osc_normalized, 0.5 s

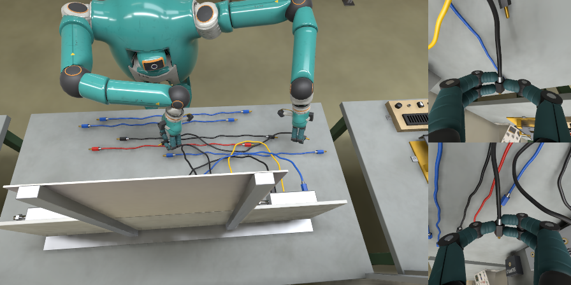R 471 59 92, 18 -28 -94, 85 52 1, 8, tips 0 -14 130, 12 10 130, -12 12 132. L 470 579 83, 29 25 -92, -85 51 -13, 9, tips 0 14 129, 12 -10 131, -12 -13 132. Base. Camera 885 182 931, -43 6 -90, 7 100 3

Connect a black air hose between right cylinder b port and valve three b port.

[-0.002, 0.091, 0.164, 0.005, 0.002, 0.565, 1.00, 0.000, 0.000, 0.000, 0.000, 0.000, 0.000, 0.000, 0.000, 0.000, -0.075, -0.268, 0.257, 0.051, 0.046, -0.555, 1.00, 0.000, 0.000, 0.000, 0.000, 0.000, 0.000, 0.000, 0.000, 0.000, 0.000, 0.000, 0.000]
